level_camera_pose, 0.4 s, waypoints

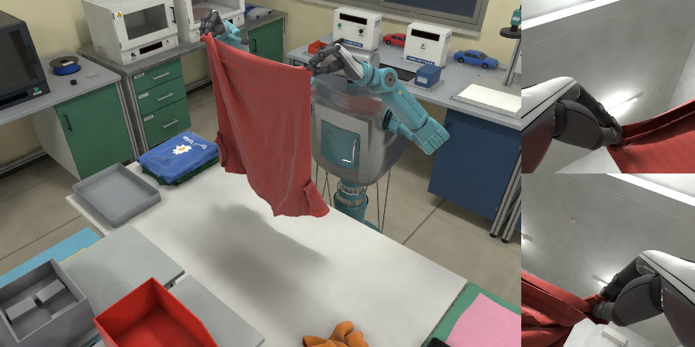R -195 463 1370, -32 17 -93, -6 -99 -16, 0, tips 16 39 125, 21 52 126, 4 46 125. L 112 464 1072, -94 17 -30, 16 98 6, 0, tips 14 -40 125, 21 -45 124, 5 -51 125. Base. Camera 1204, -3 60 80, 100 4 0
R451616593468517407494401484000t500500500i500500500m500500500 L528616518406517470516598506000t500500500i500500500m500500500 B500500500

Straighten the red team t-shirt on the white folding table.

R451616592t504533484i498478489m501491494 Lt505466483i498517491m500511494 B608493500
